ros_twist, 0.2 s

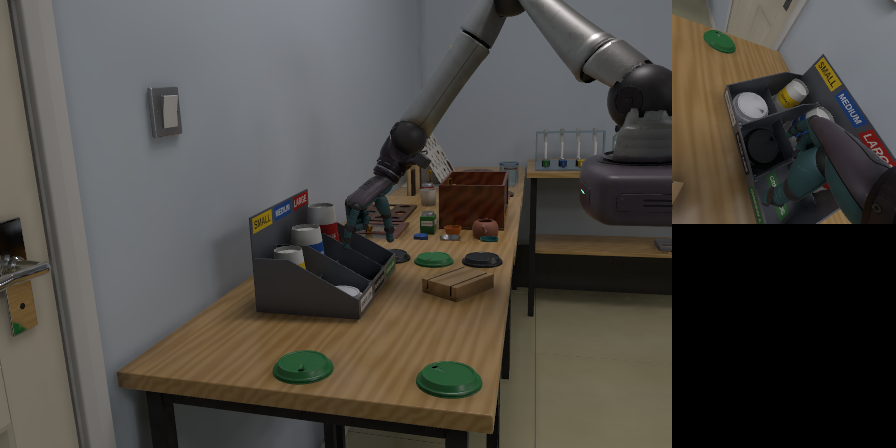R 568 -34 100, -1 0 -100, 74 67 -1, 61, tips 15 -5 124, 15 99 125, 6 44 74, -9 40 66, -21 39 59. Base. Camera 229 1168 427, 31 -92 -22, -95 -31 -5

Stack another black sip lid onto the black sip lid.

twist: {linear: {x: -0.058, y: -0.227, z: 0.008}, angular: {x: 0.03, y: 0.02, z: -0.03}}
gripper: {position: 0.061}
thumb: {thumb_x: 0.000, thumb_y: 0.000, thumb_z: 0.000}
index: {index_x: 0.000, index_y: 0.000, index_z: 0.000}
middle: {middle_x: 0.000, middle_y: 0.000, middle_z: 0.000}
ring: {ring_x: 0.000, ring_y: 0.000, ring_z: 0.000}
little: {little_x: 0.000, little_y: 0.000, little_z: 0.000}
cmd_vel: {linear: {x: 0.000, y: 0.000}, angular: {z: 0.00}}
